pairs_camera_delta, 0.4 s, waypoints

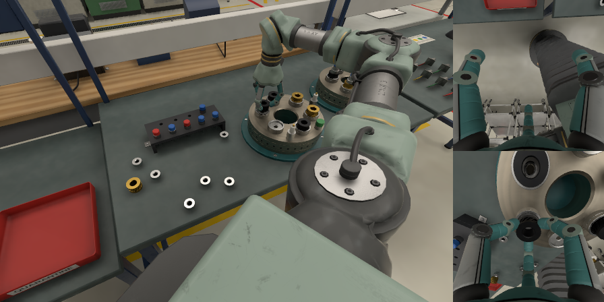R 131 -169 761, 0 66 75, 46 67 -58, 36, tips 0 -25 146, 22 13 147, -23 13 146. L -342 129 174, 0 66 75, 60 -60 53, 142, tips 0 82 147, 71 -41 147, -71 -41 147. Base. Head -53 49. Camera 580, 0 -66 -75

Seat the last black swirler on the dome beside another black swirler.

R: position x=-1 y=+5 z=+5 grip=-15 thumb thumb_x=+0 thumb_y=+16 thumb_z=-7 index index_x=-21 index_y=-13 index_z=-11 middle middle_x=+20 middle_y=-10 middle_z=-10 | L: position x=+0 y=+0 z=+0 | base forward=+0 left=+0 turn_left=+0.0
